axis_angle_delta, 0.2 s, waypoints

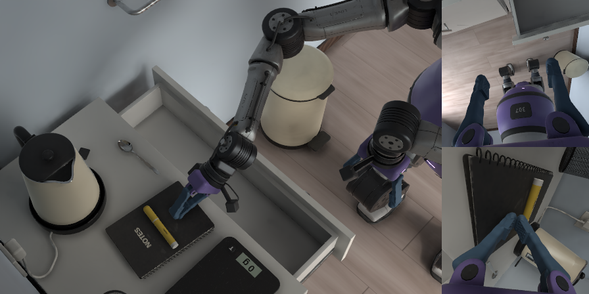R 753 -365 829, 77 -16 -61, 60 -12 79, 0. L 486 -56 1045, 0 0 -100, 0 -100 0, 100. Camera 1092 143 2169, -35 -36 -87, -71 70 -1

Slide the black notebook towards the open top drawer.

right position: 0.0 0.0 -0.3; rotation: -0.19 0.68 0.70 0.1
left position: 0.0 0.0 0.0
